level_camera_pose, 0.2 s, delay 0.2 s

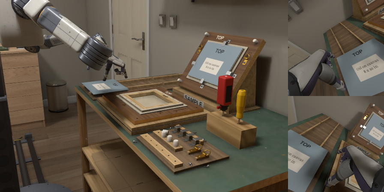R -146 376 1495, -7 98 16, 90 0 44, 71, tips 15 -12 123, 15 105 124, 7 43 75, -10 40 66, -21 39 60. L -274 376 1750, 7 99 -15, -89 0 -45, 71, tips 15 12 123, 15 -104 124, 7 -43 75, -10 -40 66, -22 -39 60. Base. Camera 493, 0 30 95, 100 0 0
R464594624493598516590500544071t500500500i500500500m500500500r500500500l500500500 L432594688507599485411500455071t500500500i500500500m500500500r500500500l500500500 B500500500

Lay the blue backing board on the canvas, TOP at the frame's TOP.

R464594623492598516590500544071i501500501l501500499 L432594687507599485411500455071i500499500r500500499 B501541501
